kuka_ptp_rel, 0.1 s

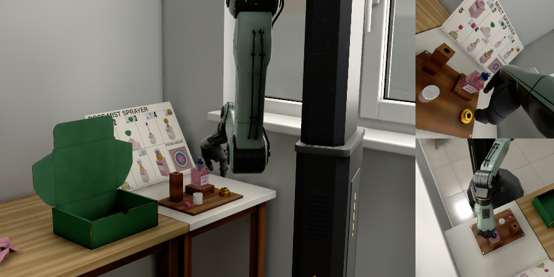R joints 65 3 100 12 -61 -39, 347 -472 100, -7 -26 -96, 84 -53 8, 31, tips 20 22 149, 19 91 150, 8 53 90, -14 48 80. Torso joints 744. Camera -366 1412 669, 36 -91 -22, -93 -37 1

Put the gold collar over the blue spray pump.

PTP_REL {A1 1.30, A2 0.68, A3 -1.09, A4 1.39, A5 -1.71, A6 1.27}
GRIP(28.3)
SET_index({index_x 0.0, index_y -1.1, index_z 0.0})
